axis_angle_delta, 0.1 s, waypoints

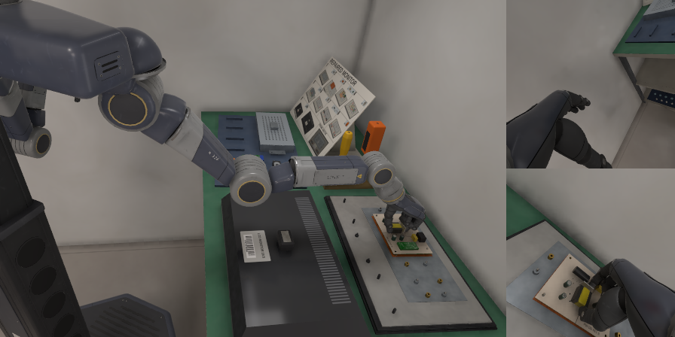R 398 -780 44, -3 -7 -100, 48 -88 5, 19, tips 15 24 124, 16 70 125, 6 45 62, -10 43 56, -22 42 51. L 418 252 202, 0 0 -100, -100 0 0, 96, tips 15 12 123, 21 -106 124, 4 -106 125, -13 -107 122, -28 -104 102. Base. Camera -393 -624 689, 77 27 -57, 38 -92 7

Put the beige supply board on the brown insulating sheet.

right position: 0.0 0.0 -0.1; rotation: 0.45 0.77 -0.46 0.1; gripper: 0.3; thumb: 0.2 2.2 -0.6; index: 0.2 -2.2 -0.7; middle: 0.0 0.0 0.0; ring: 0.1 0.0 0.0; little: 0.0 0.0 0.0
left position: 0.0 0.1 0.0; rotation: -0.84 -0.52 0.17 0.1
base: 0.0 0.0 0.0
